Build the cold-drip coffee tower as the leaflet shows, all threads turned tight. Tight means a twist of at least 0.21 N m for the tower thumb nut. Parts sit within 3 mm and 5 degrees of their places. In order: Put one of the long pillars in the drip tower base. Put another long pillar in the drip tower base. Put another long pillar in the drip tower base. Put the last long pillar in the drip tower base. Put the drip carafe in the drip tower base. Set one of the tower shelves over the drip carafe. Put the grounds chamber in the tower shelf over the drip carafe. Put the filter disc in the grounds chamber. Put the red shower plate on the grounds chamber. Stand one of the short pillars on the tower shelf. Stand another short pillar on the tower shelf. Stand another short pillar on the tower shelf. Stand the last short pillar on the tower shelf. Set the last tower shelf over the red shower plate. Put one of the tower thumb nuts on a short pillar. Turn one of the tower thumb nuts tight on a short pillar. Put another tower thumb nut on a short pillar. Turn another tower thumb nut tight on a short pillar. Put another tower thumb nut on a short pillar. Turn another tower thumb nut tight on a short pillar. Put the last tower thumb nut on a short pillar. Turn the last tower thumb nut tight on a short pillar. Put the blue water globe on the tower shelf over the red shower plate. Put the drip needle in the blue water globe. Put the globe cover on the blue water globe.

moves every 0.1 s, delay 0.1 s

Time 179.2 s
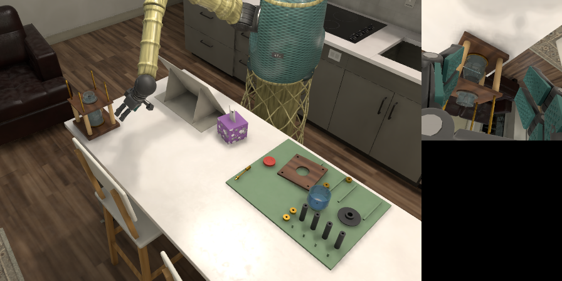C543 R408759577449580530448499415076e453638654

hold
hold
R513502498499498499500
R527505496499496497500
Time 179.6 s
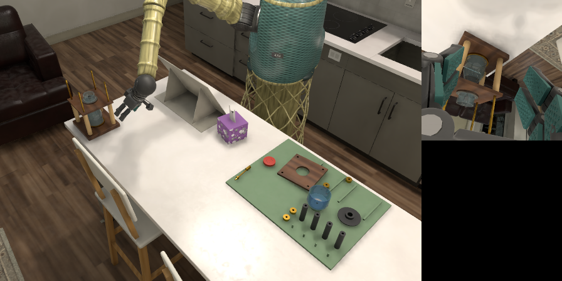C543 R407759577449580530448499415076e453638654

R542507493498495496500
R554509490497493494500
R559511489497492493500
R560512489497492493500
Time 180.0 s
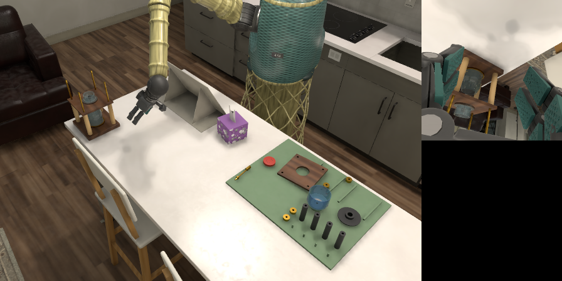C543 R424762574452584524455499411076e455636653

R560512490497492493500
R560511489497492492500
R560511489497492492500
R560512490498492492500
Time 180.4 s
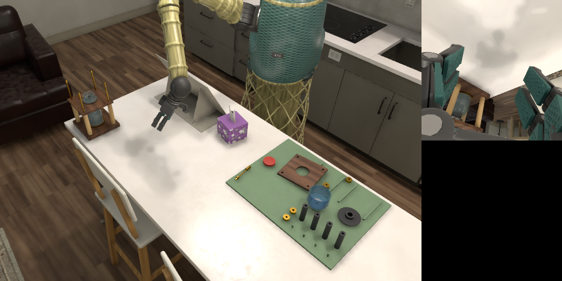C543 R451767569458590514467499406076e459635650

R560513490498492492500
R560512489498492492500
R560511489499492492500
R560512489499492492500
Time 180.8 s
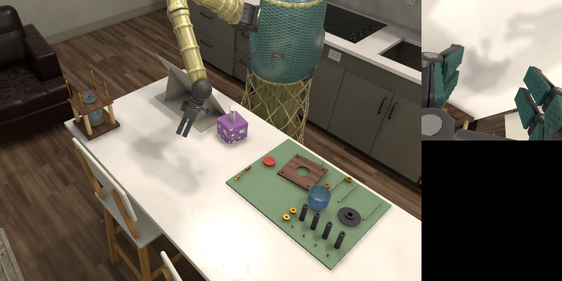C543 R477773565467594507478499402076e463636643

R560512489499492492500
R560512489499491492500
R560512490499491492500
R560512490499492492500
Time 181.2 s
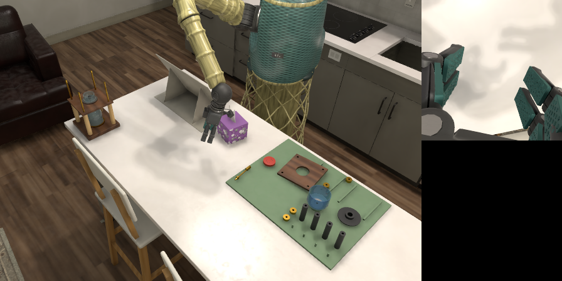C543 R503778560477597502491500400076e469639633

R560512489500492492500
R561512489500492492500
R560512489500492492500
R560512489500492492500
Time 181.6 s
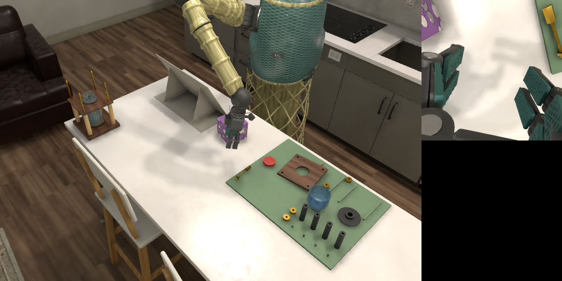C543 R530783556488599500503501400076e477645623

R560512489500494493500
R559512490500495495500
R554511490500497496500
R547509492500498497500
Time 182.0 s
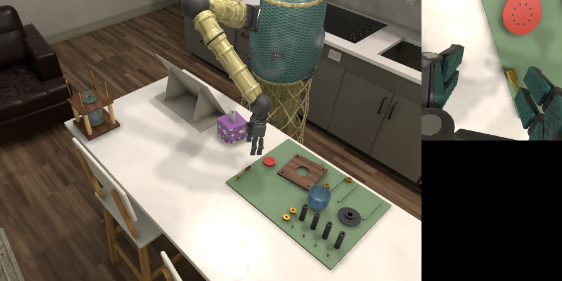C543 R556789552497600500513501401076e488652611

R534506493499498498500
R522504496
R511501498
R503500500500500499500
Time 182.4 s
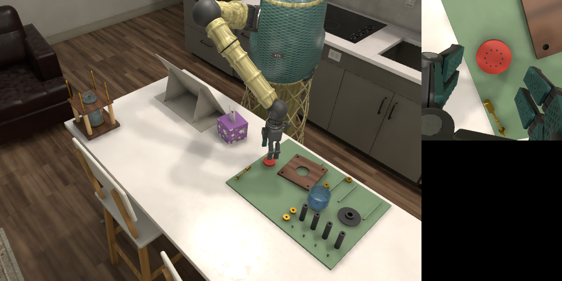C543 R572792549499600500516500401076e498656604

hold
hold
hold
hold
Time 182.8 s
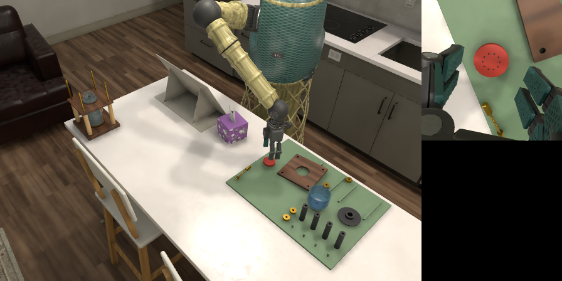C543 R572792549500600500516500401076e498656604

R500500499
R500501499
hold
R500500500
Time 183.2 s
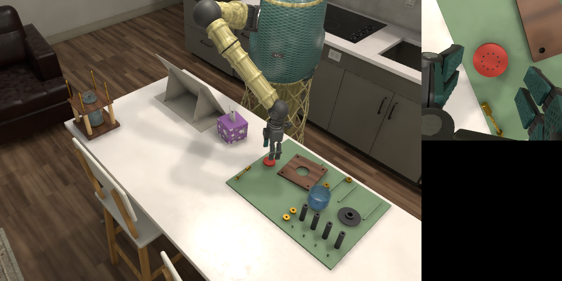C543 R573792548500600500516500401076e498657604

hold
hold
R500509500
R500520501e501514493
R500527501
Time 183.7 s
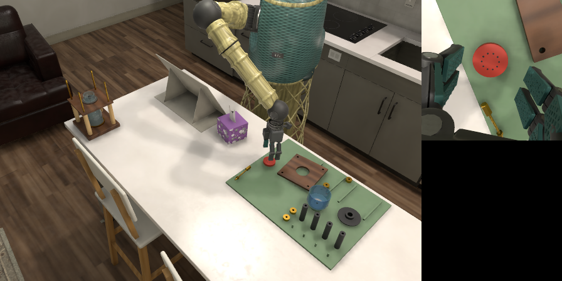C543 R572793548500600500516500401076e498658603

R499529500
R499524500
R500516500
R501508500
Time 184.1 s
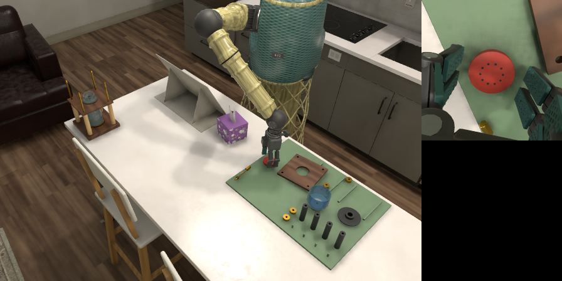C543 R572805549500600500516500401076e499665600

hold
hold
R500499501500500500460
R500499501500500500460
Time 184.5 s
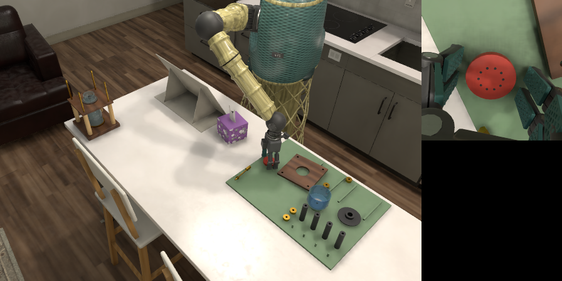C543 R572807549500600500516500401076e500667599

R500499500500500500460
R500500500500500500460
R500500500500500500490
R500500500500500500490
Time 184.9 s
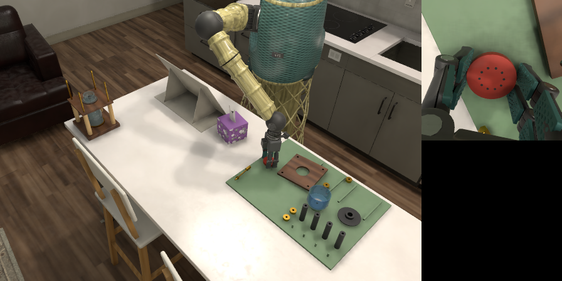C543 R572807549500600500516500401055e500666599

R500500500500500500490
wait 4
R500488500
R495475500500501500500
R477471500500505500500
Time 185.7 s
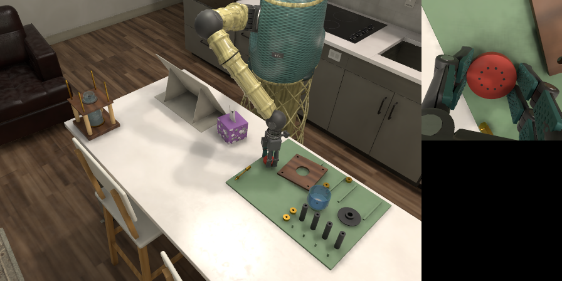C543 R572804549500600500516500401055e499665600

R457473499500510500500
R446476499500512500500
R443477498501513500500
R443478498501514500500
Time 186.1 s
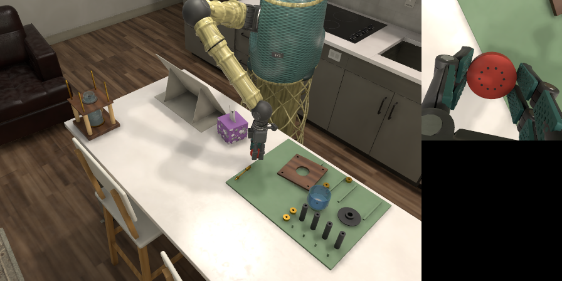C543 R553792548500600499501499400055e487656609

R444478498500513500500
R444478499500513501500
R443478499500513501500
R444477498500513500500
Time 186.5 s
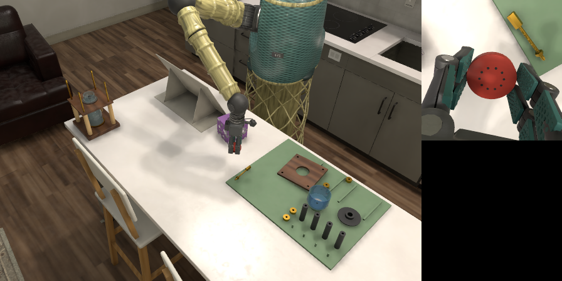C543 R527782547500600500480500402055e472651623

R443478498500513500500
R443478498500513501500
R444478499501513501500
R444477498500513501500
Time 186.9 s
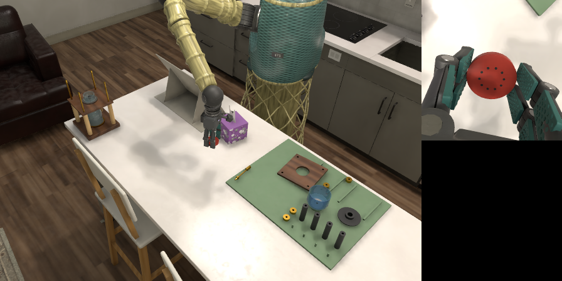C543 R502773547500600500461500408055e459648636

R444478498500513500500
R444478499500513500500
R444478499500513501500
R444477498500513501500
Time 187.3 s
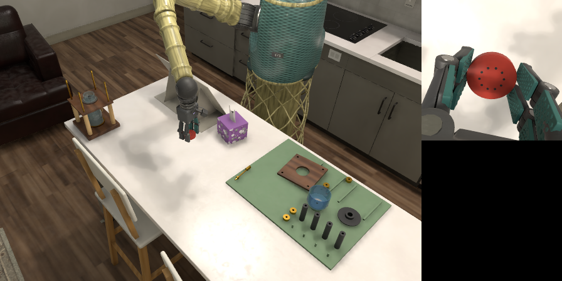C543 R476763546501600500443500418055e451647648

R444477498500514500500
R444478498500513501500e489504515
R444478498500513501500
R444478498500513501500
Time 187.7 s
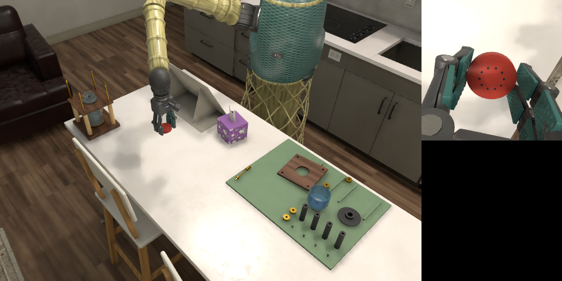C543 R451753545500600500428500431055e445648656

R444477498500512501500
R445477498500509501500
R445477498500507501500
R450480498500505501500
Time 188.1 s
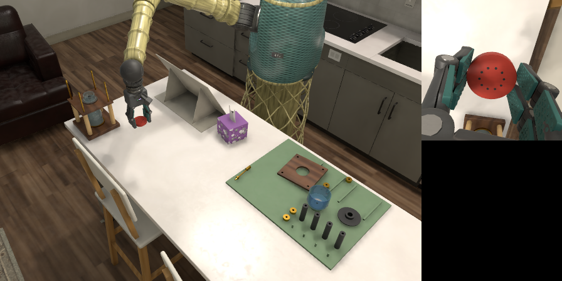C543 R426743545500600500417500444055e442650659

R457483498500504501500
R469487499
R481491499500501501500
R492495500
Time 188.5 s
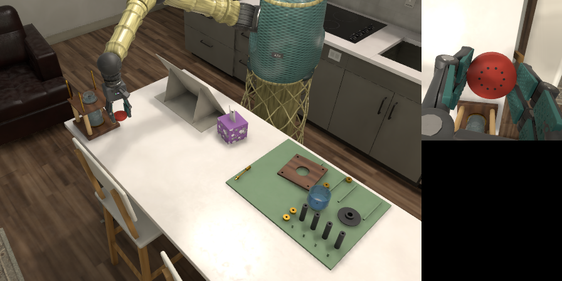C543 R408737544500600500414500448055e441653658

R499498500
R501500500500500500500
R501500500
B500500499
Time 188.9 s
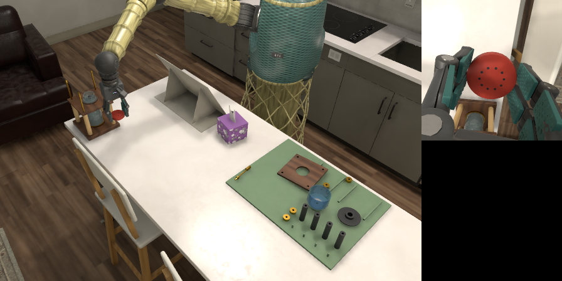C543 R407736544500600500414500449055e441654658

B500500491
B500500475
R499499502 B500500459
R498499504 B500500447
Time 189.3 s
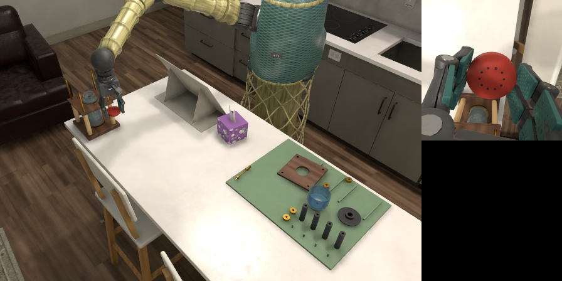C543 R399736554499600501412500453055e440654663

R499499504 B500500439
B500500436
R502498500 B500500439
B500500447
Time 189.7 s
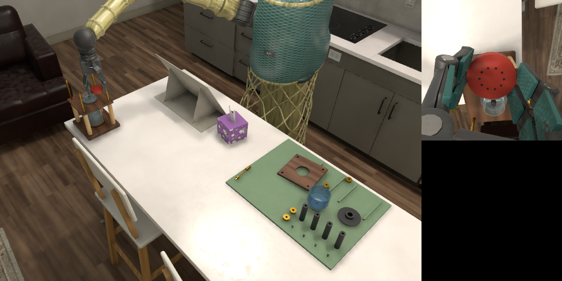C543 R372736596500600500404500471055e433654694

B500500459
R502500497 B500500475
hold
R502499495
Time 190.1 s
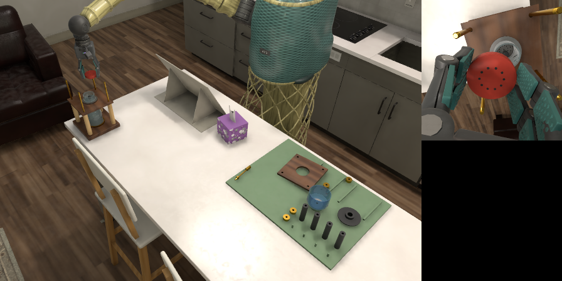C543 R361736621500600499402500481055e432654716

hold
hold
hold
R500500501
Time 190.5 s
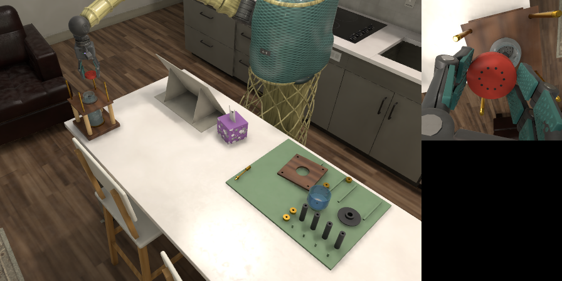C543 R362736620500600500402500481055e432654715

hold
hold
hold
hold
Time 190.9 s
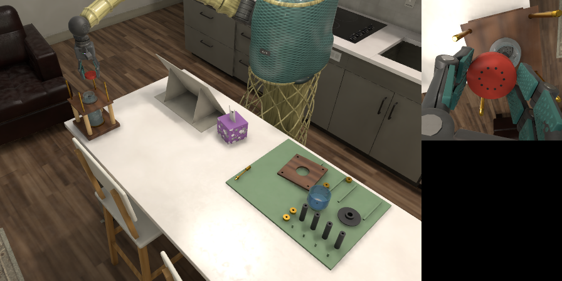C543 R362736620500600500402500481055e432654715

R497508499
R493518499
R490528498
R487534497
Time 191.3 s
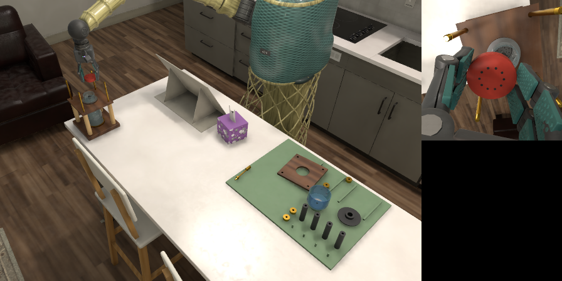C543 R360741619500600500402500480055e431656714

R487534498
R489529498500500501500
R493521499
R498514499
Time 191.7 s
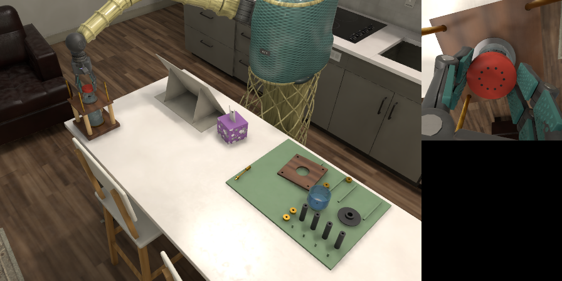C543 R354756619500600500402500481055e429665709

R500505499
R501501500
hold
R501499500
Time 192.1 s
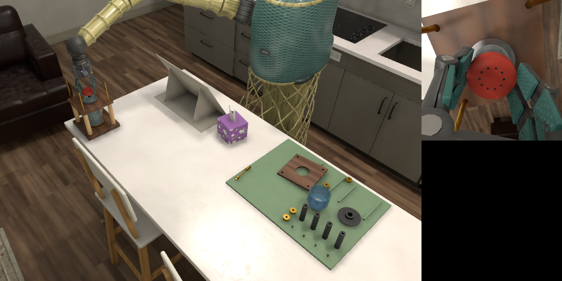C543 R353759619500600500402500481055e428667708

hold
hold
hold
R502498499
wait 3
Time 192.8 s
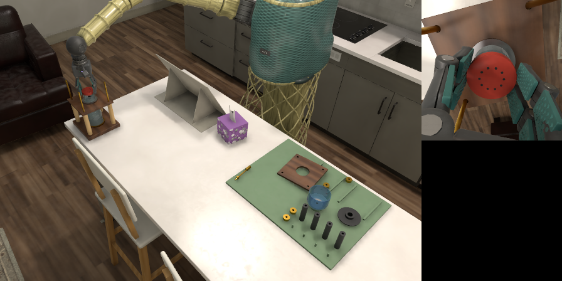C543 R354758618500600500402500481055e428667708

R500503500501500500500
R501506500
R501507499
R501506499
R501503500
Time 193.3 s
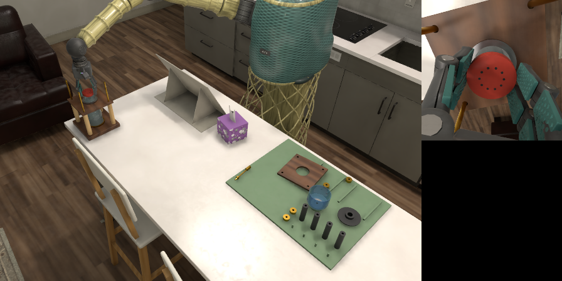C543 R354761618500600501402500481055e428668707

hold
hold
hold
R501499500500501500521
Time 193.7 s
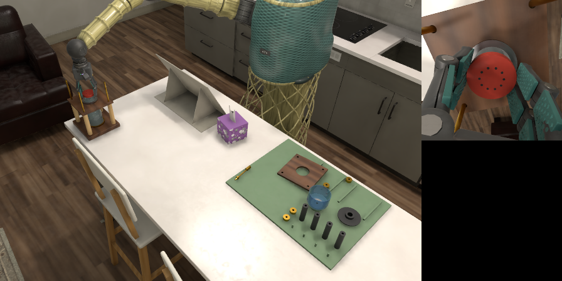C543 R354762618500600501402500481055e428669707

hold
hold
hold
R501494499
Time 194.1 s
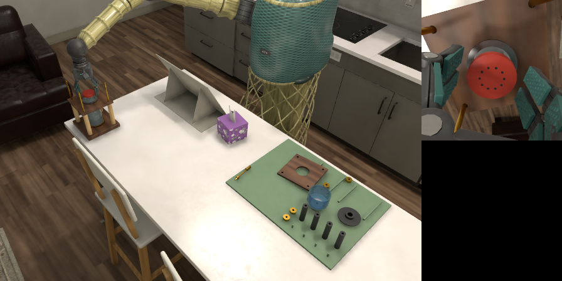C543 R354762618500600501402500481076e428669707

R501485499
R501475500
R501466500
R499463501500501500464
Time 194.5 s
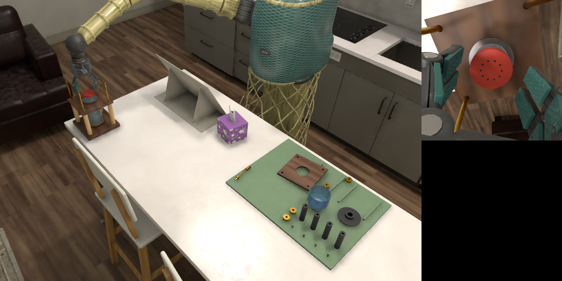C543 R354754618500600501402500481076e429666707

R495465501500503500500
R492473501500504500500
R493481501500504500500
R496489501500503500500
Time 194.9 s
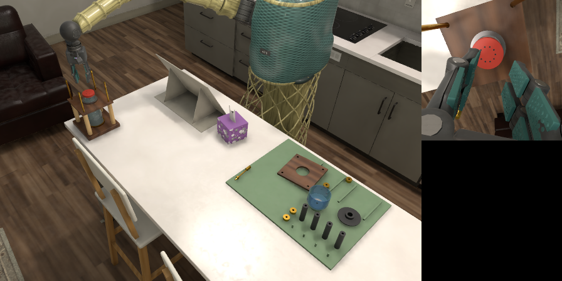C543 R351740619500600501401500486040e430661707

hold
hold
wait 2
R500499500
B500500502
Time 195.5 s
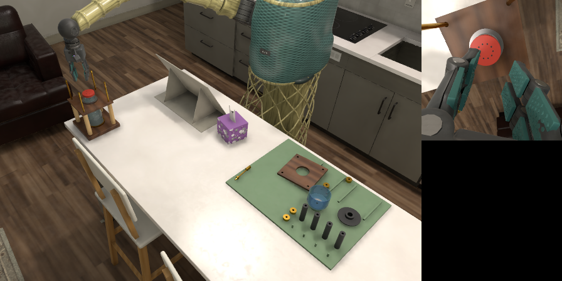C543 R350739619500600501401500488040e431661707

B500500507
B500500515
B500500523
R502499497 B500500530
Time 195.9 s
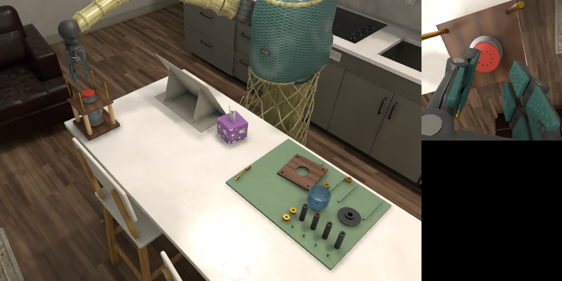C543 R352739614500600500401500485040e431661703

B500500537
R502499498 B500500545
B500500551
B500500557
